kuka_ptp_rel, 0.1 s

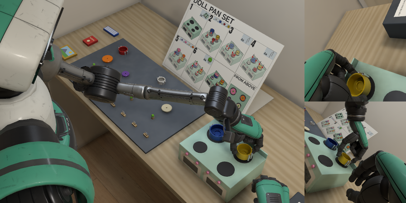R joints 23 22 -1 83 84 -74 -70, 538 -172 136, 21 46 -87, 36 79 50, 12, tips 15 33 124, 21 60 125, 4 61 125, -12 61 122, -28 63 109. L joints 47 7 -46 75 18 -68 26, 595 -15 108, 0 -1 -100, -95 30 -1, 25, tips 15 -19 124, 15 -72 126, 6 -45 62, -10 -43 56, -22 -42 51. Torso joints 291. Base. Camera 99 -584 1029, 24 66 -71, 94 -34 0

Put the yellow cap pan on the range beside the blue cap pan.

L: PTP_REL {A1 -0.36, A2 0.00, A3 -0.06, A4 0.14, A5 -0.77, A6 0.44, A7 0.72}
L: GRIP(9.7)
